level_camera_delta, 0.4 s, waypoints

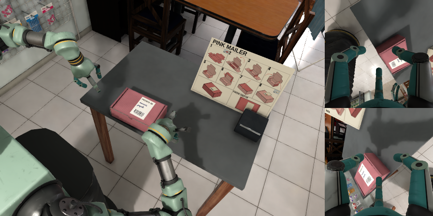R 87 808 519, 25 71 65, -36 69 -62, 78, tips 0 -47 147, 40 23 147, -40 24 147. L -249 766 699, 25 96 10, 41 -20 89, 70, tips 0 43 147, 37 -21 147, -37 -21 147. Base. Camera 1753, 6 80 60, 100 -7 0

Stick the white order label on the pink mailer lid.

done
